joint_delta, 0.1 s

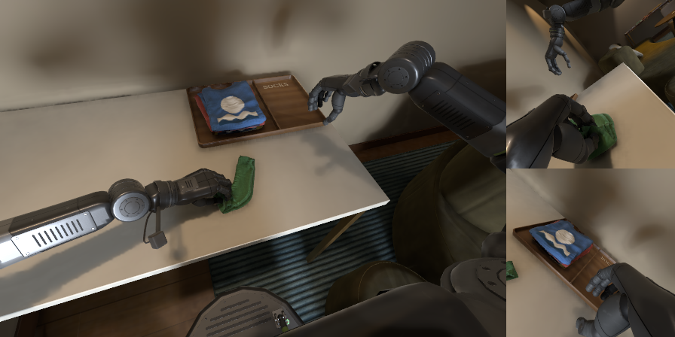R joints 51 74 -37 110 73 -60 21, 503 -318 954, 8 9 -99, 97 21 10, 43, tips 15 18 124, 21 76 125, 4 76 125, -13 76 122, -28 79 109. L joints 69 40 -94 109 90 -15 -29, 395 -16 810, 9 -48 -87, -15 86 -49, 2, tips 16 -42 121, 21 -57 123, 4 -61 124, -13 -58 122, -28 -60 109. Torso joints 241. Base. Head -17 49. Camera 109 16 1325, 56 -22 -80, -30 -95 5

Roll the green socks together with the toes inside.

R499501500500500502501499t500500500i500499500m500500500r500500500l500499500 L536479485506380443653498t500497500i500501500m500501500r500500500l500500500 B500500500
